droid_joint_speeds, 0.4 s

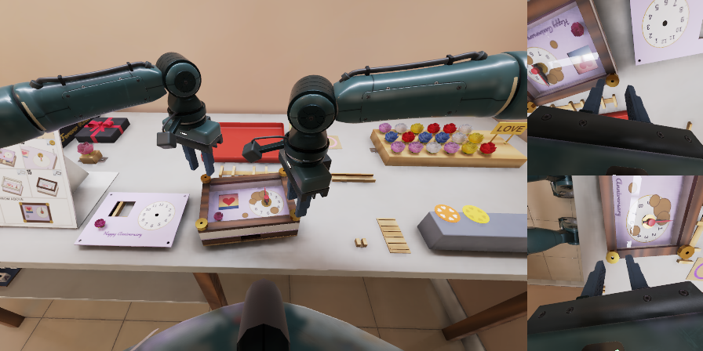R joints 105 27 -104 110 100 -79 154, 398 -66 106, 1 0 -100, 96 28 1, 35. L joints 92 33 -90 89 91 -91 -150, 505 144 104, 0 0 -100, 43 90 0, 35. Torso joints 325. Base. Head 0 44. Camera 111 0 456, 72 0 -69, 0 -100 0

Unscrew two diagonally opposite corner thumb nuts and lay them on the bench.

[-0.11, -0.01, -0.08, 0.04, -0.14, 0.09, 0.14, 1.00, -0.10, 0.00, -0.03, 0.04, -0.09, 0.09, -0.24, 1.00, 0.000, 0.000, 0.000, 0.000, 0.00, 0.00]
